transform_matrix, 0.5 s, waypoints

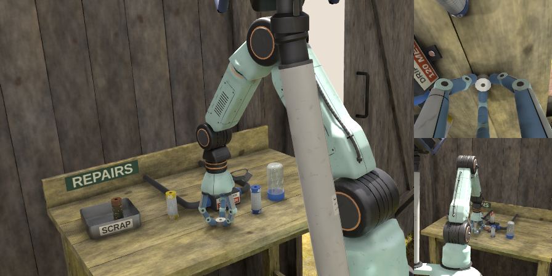R 395 -45 836, -1 0 -100, -47 88 1, 26, tips 0 -21 146, 19 11 146, -18 10 146. Base. Camera -421 810 1426, 67 -68 -28, -72 -69 -7
matrix: -0.883 -0.470 -0.010 0.395 -0.470 0.883 0.002 -0.045 0.008 0.006 -1.000 0.836; gripper: 0.026; thumb: 0.000 -0.021 0.146; index: 0.019 0.011 0.146; middle: -0.018 0.010 0.146
base: 0.000 0.000 0.000

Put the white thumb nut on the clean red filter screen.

matrix: -0.883 -0.470 -0.010 0.395 -0.470 0.883 0.002 -0.045 0.008 0.006 -1.000 0.857; gripper: 0.008; thumb: 0.000 -0.008 0.139; index: 0.003 0.001 0.137; middle: -0.002 0.001 0.137
